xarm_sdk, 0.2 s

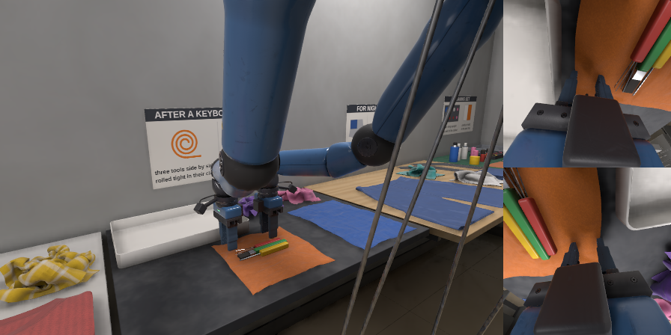R 542 -69 13, 0 0 -100, 100 0 0, 36. L 546 73 13, 0 0 -100, -100 0 0, 36. Base. Camera -127 381 388, 84 -50 -20, -51 -86 -4
right.set_servo_cartesian([542.3, -68.9, 13.5, -179.8, 0.2, 89.7])
right.set_gripper_position(326)
left.set_servo_cartesian([546.0, 73.5, 13.3, 180.0, -0.1, -90.0])
left.set_gripper_position(328)
base.move(0.0, 0.0, 0.0)

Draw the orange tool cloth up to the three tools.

right.set_servo_cartesian([542.5, -68.9, 11.5, -179.9, 0.1, 89.7])
left.set_servo_cartesian([546.1, 73.5, 11.3, 180.0, -0.1, -90.0])
